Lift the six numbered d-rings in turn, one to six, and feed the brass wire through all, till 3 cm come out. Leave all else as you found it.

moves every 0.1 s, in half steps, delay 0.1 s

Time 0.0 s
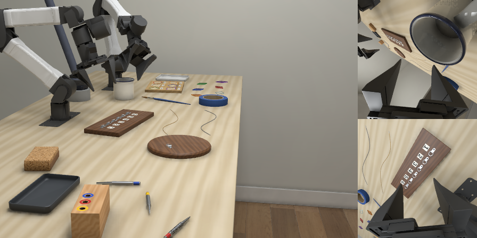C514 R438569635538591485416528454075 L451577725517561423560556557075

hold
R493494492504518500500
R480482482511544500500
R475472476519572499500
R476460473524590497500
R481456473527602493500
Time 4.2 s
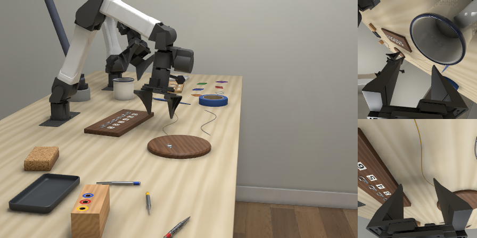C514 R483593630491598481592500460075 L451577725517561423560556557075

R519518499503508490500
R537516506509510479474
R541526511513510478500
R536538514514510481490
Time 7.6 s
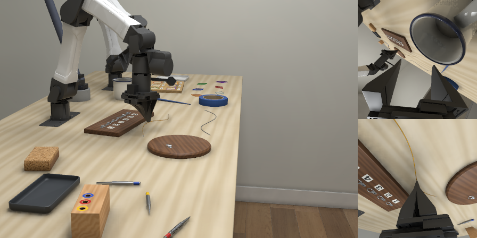C514 R472593612499599487580493440000 L451577725517561423560556557075

R392482432500524489500
R389484439500524489500
R384486443498522490500
R381490447498522490500
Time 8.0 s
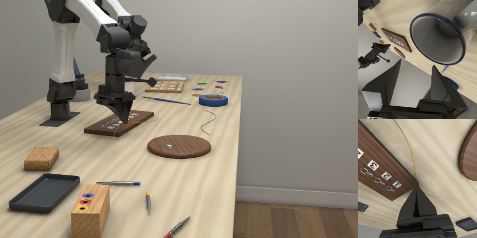C514 R454591600498599488569492428000 L451577725517561423560556557075

R378492450499520492500
R376496449499520492500
R377500446497518493500
R380506439497516493500
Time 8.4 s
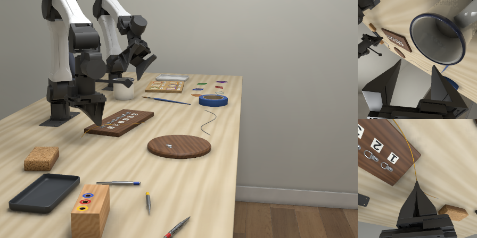C514 R434591591497599488556492417000 L451577725517561423560556557075

R383510429498514494500
R383514425498512494500
R384520422500512496500
R389522413498510496500
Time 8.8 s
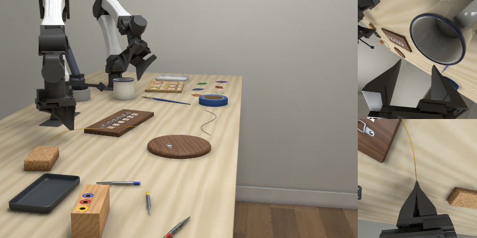C514 R415593583496599489544492411000 L451577725517561423560556557075

R395518402496508495500
R404520390494504496500
R413524382494502496500
R430530386
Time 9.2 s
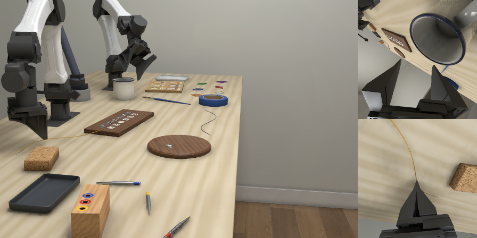C514 R398596570495599491536494407000 L451577725517561423560556557075

R447530403496496495500
R469526439502494495500
R487520473508494493524
R498514494510494494500
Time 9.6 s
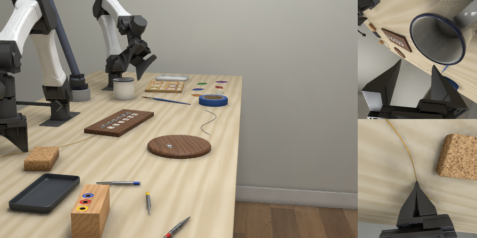C514 R389600557495599490536493407000 L451577725517561423560556557075

hold
hold
R500506511
R500484511505498496500
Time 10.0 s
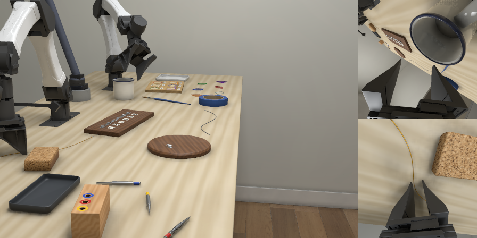C514 R389600556496599491537493407024 L451577725517561423560556557075

R499460509499498498500
R496444500494498500500
R495432487489496505500
R492432481
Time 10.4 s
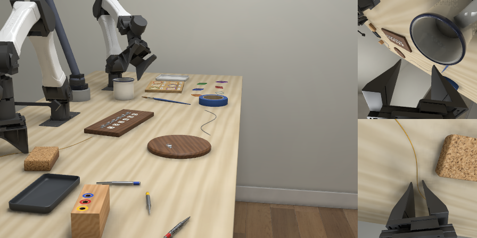C514 R390599558497600494537495407024 L451577725517561423560556557075

hold
hold
hold
R515472516497480503500
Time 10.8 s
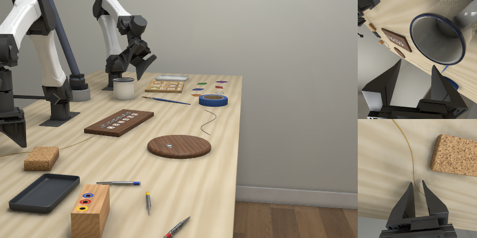C514 R390594556496599490538492408024 L451577725517561423560556557075

R535472529498462505500
R558466532491446510500
R582464536486434512500
R598472544486430512500
